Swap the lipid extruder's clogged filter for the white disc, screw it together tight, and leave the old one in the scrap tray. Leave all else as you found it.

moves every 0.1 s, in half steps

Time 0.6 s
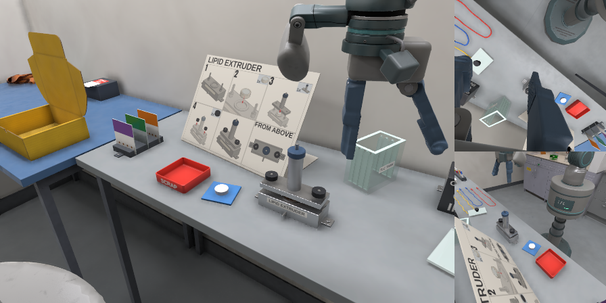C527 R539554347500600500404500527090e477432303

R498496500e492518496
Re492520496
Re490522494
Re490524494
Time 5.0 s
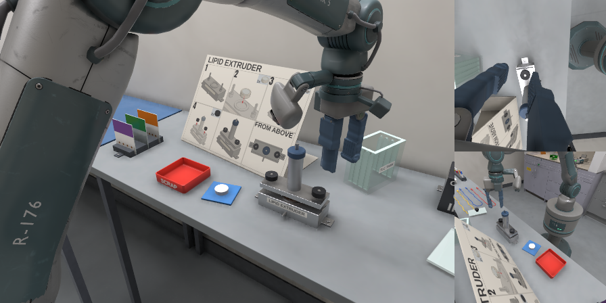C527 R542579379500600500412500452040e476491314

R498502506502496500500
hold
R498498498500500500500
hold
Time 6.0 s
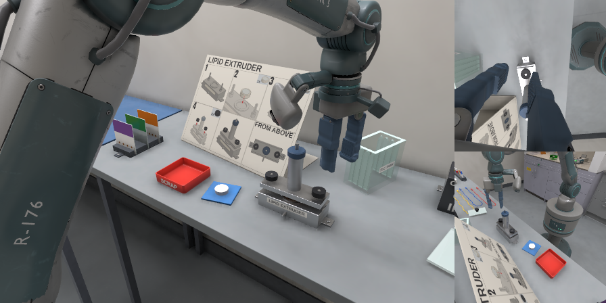C527 R542579379500600500413500451040e476491314

hold
hold
R486512502500524500500
R476528508500548500500
R466546515500568500500
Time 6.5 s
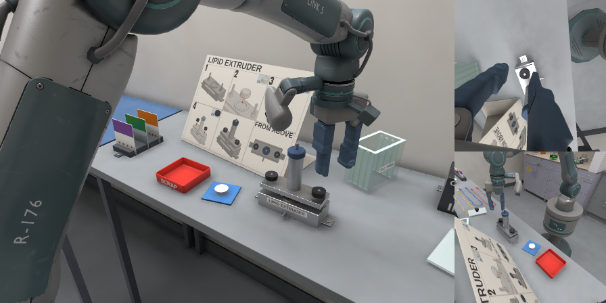C527 R540583380500600500404500471040e475491315

R466554517502570500500
R474560516502552500500
R488556512500530500500
R496550508500514500500
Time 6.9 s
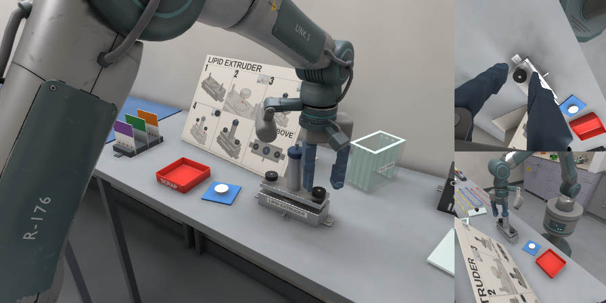C527 R536595383500600499400500503040e476493318

R496540504500508500500
R496522500
hold
hold
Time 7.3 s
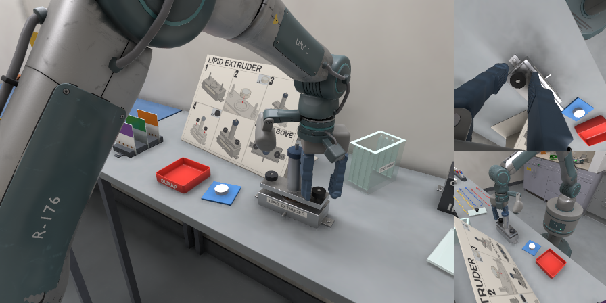C527 R535599384500600500400500505040e477495320

hold
R498498498
R498502500
R498506500
R498508500
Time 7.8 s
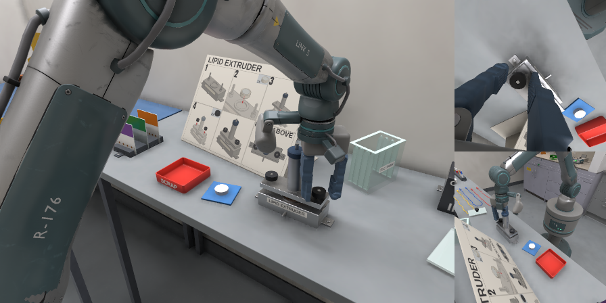C527 R536600384500600500400500505040e477495320

R498508498
R498508498
R498498498
hold
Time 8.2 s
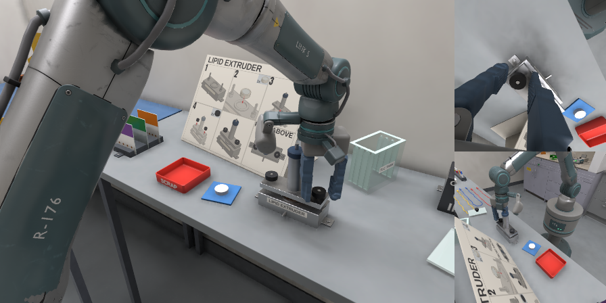C527 R536600384500600500400500505040e477495320

hold
hold
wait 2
R500496500500522500500
R504494502502540500500
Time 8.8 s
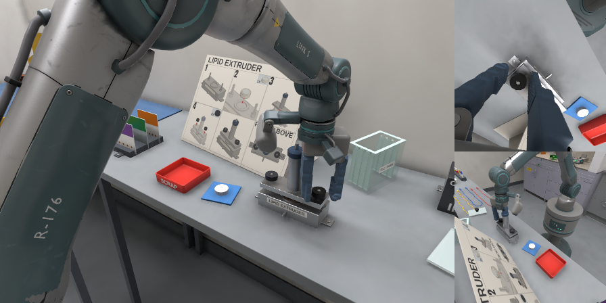C527 R536600384500600500401500514040e477495320

R504494504502534500500
R502496502500514498477
hold
hold
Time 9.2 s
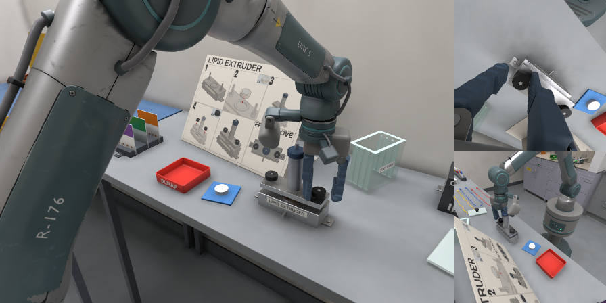C527 R537600385500600500403500524036e478496321

hold
R496496498
hold
R494496498500496500500
R496496494500474500500
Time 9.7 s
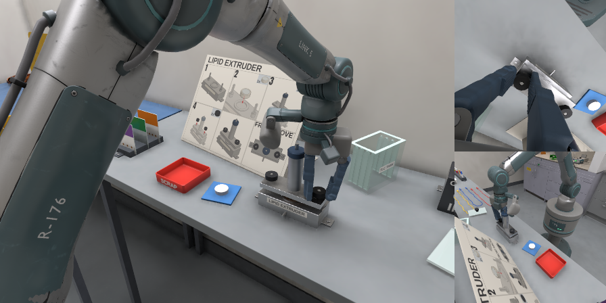C527 R537600384500600500403500524027e478495320

R498496492500446500500
R502496488500412500500
R504496486500388500500
R508496486500376500500
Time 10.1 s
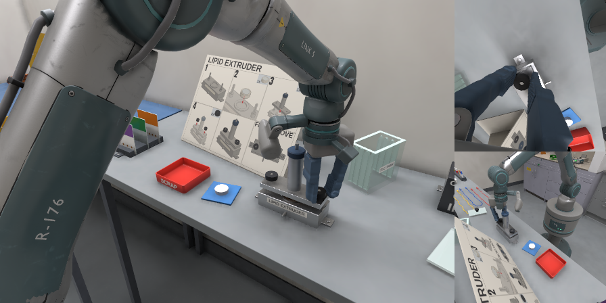C527 R538600383500600500404500471027e478495320

R512496490500374500500
R514496492500374498500
R514496496500374498500
R516496500500374498500
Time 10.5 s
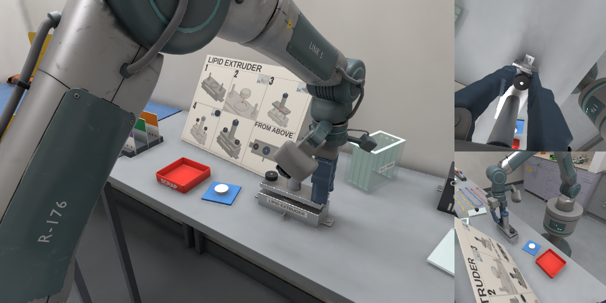C527 R541600381500600500460500408027e480496319

R514496504500378498500
R512496506500398498500
R508496506500428498510
R502496500500482498509
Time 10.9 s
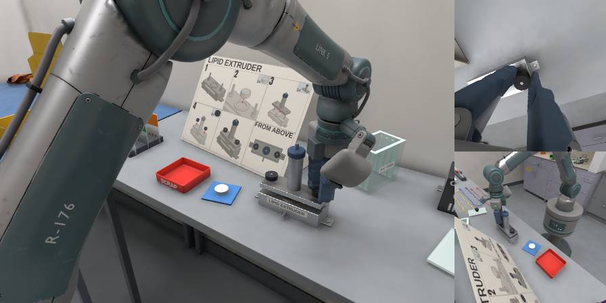C527 R543600382499600500530500404028e482498320

R496496496500536498500
R486496490502584498500
R480496490502612500500
R476496492500624500500
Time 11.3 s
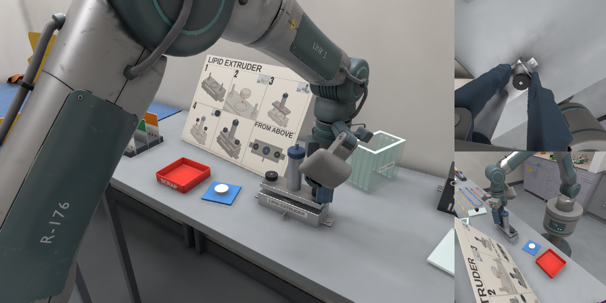C527 R542600381500600501485501401036e480496319

R478498498500626502500
R478498504500626500500
R480498506502626500500
R482498510502626500500
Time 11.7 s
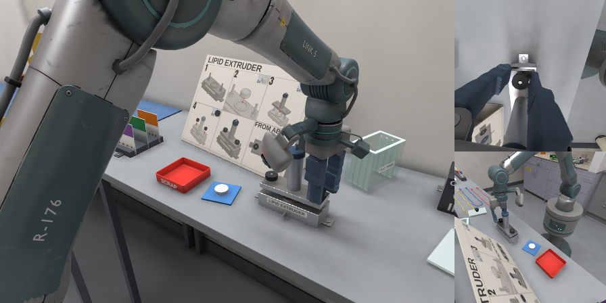C527 R538600382501600500415501448036e478495319

R488498512502622502500
R492496514500604502500
R496498510500574500481
R498496502500518500500
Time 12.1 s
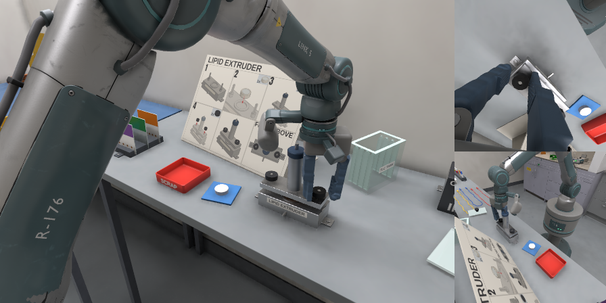C527 R536600384500600500401500517036e478495320

R502496492502462500500
R506496488500416500500
R508496486500388498500
R510496488500376498500
